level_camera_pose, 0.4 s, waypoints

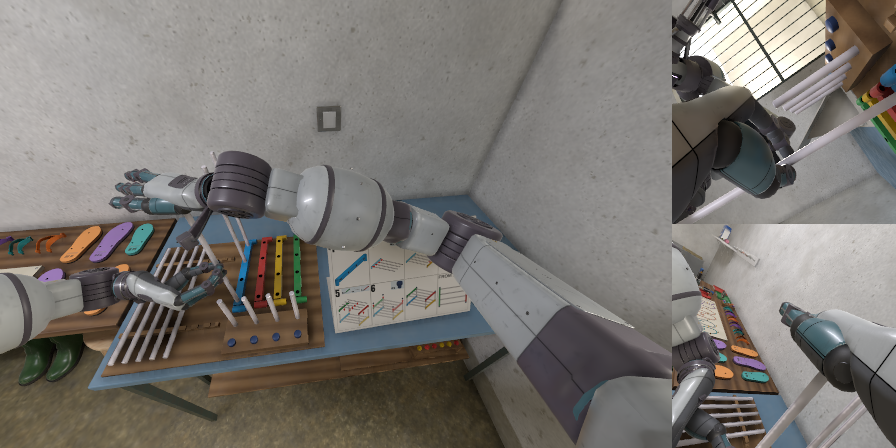R -339 340 361, -43 88 20, -80 -48 37, 33, tips 72 128 92, 37 174 124, 7 189 126. L -309 494 351, 73 -1 68, -68 -1 73, 7, tips 22 -45 152, 30 -73 154, 6 -73 154. Base. Head -7 43. Camera 689, 0 69 73, 100 0 0
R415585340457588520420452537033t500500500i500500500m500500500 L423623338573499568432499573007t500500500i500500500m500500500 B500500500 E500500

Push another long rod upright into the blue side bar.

R415588340457588520420452537033i500503495 L423625338573499568432499573000t502486495i500509497m500506497
